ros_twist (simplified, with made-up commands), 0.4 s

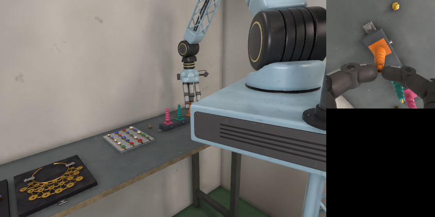R 570 -383 116, 0 0 -100, -67 74 0, 5, tips 0 -17 158, 30 95 176, 0 11 160, -30 94 176. Base. Camera -55 582 457, 62 -72 -31, -77 -63 -7

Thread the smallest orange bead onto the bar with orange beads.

twist: {linear: {x: 0.000, y: 0.001, z: -0.003}, angular: {x: 0.00, y: 0.00, z: 0.00}}
gripper: {position: 0.000}
thumb: {thumb_x: 0.000, thumb_y: 0.000, thumb_z: 0.000}
index: {index_x: 0.000, index_y: 0.000, index_z: 0.000}
middle: {middle_x: 0.000, middle_y: 0.000, middle_z: 0.000}
ring: {ring_x: 0.000, ring_y: 0.000, ring_z: 0.000}
cmd_vel: {linear: {x: 0.000, y: 0.000}, angular: {z: 0.000}}
